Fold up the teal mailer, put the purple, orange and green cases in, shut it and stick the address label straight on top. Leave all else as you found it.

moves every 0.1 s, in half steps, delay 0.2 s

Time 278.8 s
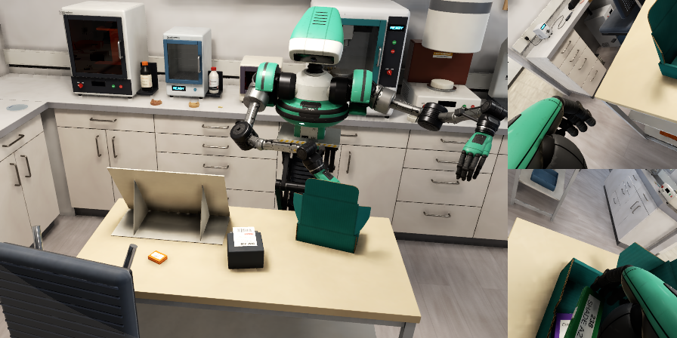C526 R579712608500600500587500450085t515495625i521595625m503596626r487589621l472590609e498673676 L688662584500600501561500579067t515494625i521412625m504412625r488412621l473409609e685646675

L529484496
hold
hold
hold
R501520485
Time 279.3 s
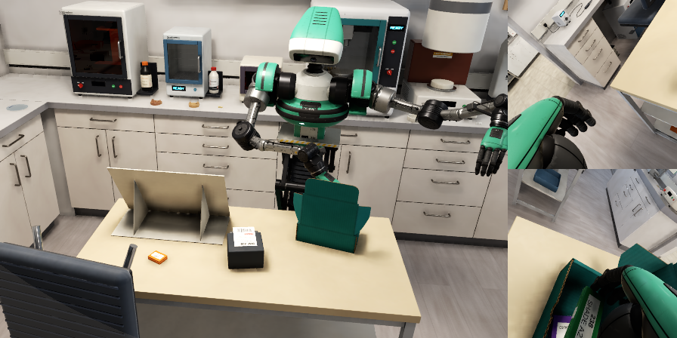C526 R579712607500600500587500451085t515495625i521595625m503596626r487589621l472590609e498673676 L695658583500600500555500584067t515494625i521412625m504412625r488412621l473409609e684643672

R502540475
R501556479500498500500
R501558490 L500500500
R499556496
R500548500
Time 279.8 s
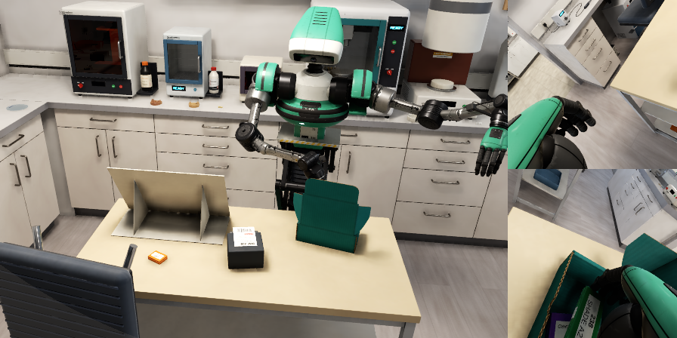C526 R580722603500600500587500451085t515495625i521595625m503596626r487589621l472590609e502675676 L696659583500600500555500584067t515494625i521412625m504412625r488412621l473409609e684643672

R499538502500498500500
R500528500
R498516499
R500506500
hold
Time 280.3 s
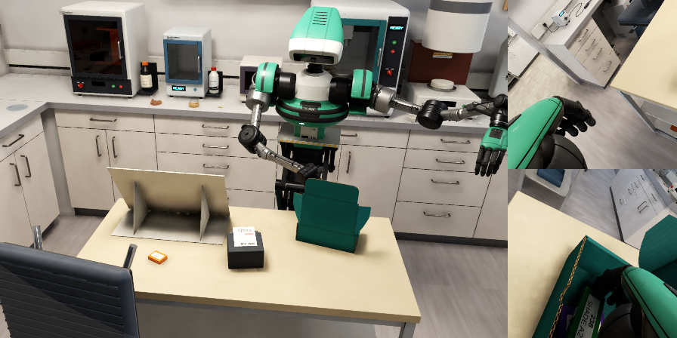C526 R580731603500600500588500452085t515495625i521595625m503596626r487589621l472590609e505678677 L695659583500600500555500584067t515494625i521412625m504412625r488412621l473409609e684643672

hold
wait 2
R498504499
R498506499
R500508500
R502508501
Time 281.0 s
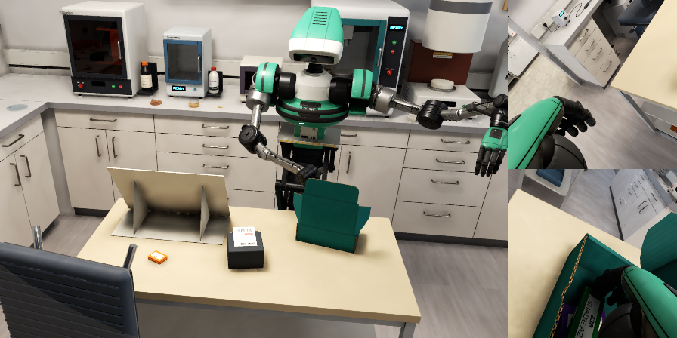C526 R579732603500600500588500452085t515495625i521595625m503596626r487589621l472590609e505678678 L695659583500600500555500584067t515494625i521412625m504412625r488412621l473409609e684643672

R502510501
R500498500
hold
hold
R500500500
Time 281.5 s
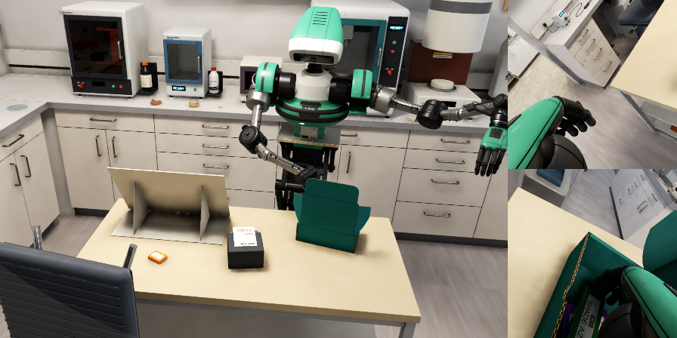C526 R580733603500600500588500452085t515495625i521595625m503596626r487589621l472590609e505678678 L695659583500600500555500584067t515494625i521412625m504412625r488412621l473409609e684643672

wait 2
R499500502t501518502i500486501m500496500
Rt500508501i500494501m500498500l500501500
R500502500t500499500i500501500m500501500
R500500500i500501500r500501500
R500488500t500499500i500502500m500502500r500502500l500502499
R498470499t500499500i500502500m500503500r500503500l500502499
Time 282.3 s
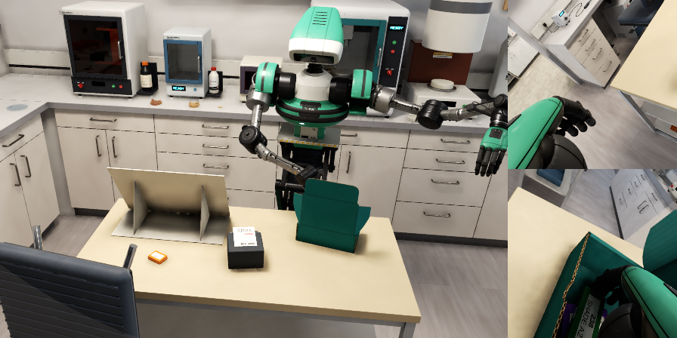C526 R580733603500600500588500452089t514493624i521596625m503597626r487589621l472591609e505678678 L695659583500600500555500584067t515494625i521412625m504412625r488412621l473409609e684643672

R500434500t500497499i500503500m500504500r500505500l500504499
R499402504t500497499i500504500m500505499r500510500l500508497
R497386514m500504500r500512500l500509496
R492390527t501499500i500503500r500508500
R482404549m501501500r500504500
